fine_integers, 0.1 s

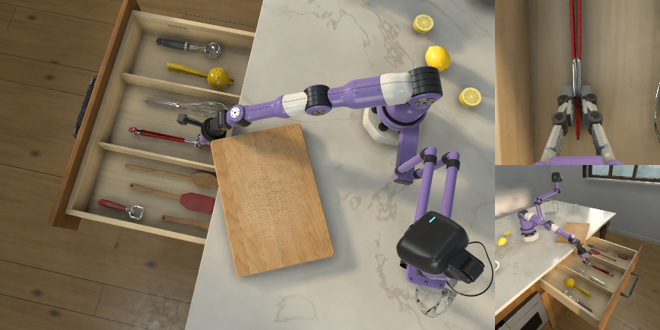R 527 136 22, 43 10 -90, 4 -99 -9, 8. Camera 296 452 1161, 6 -24 -97, -98 -21 -1
52749,13555,2219,-29645,-348,-6718,820

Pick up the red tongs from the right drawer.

52847,13577,2820,-29627,-378,-6695,0
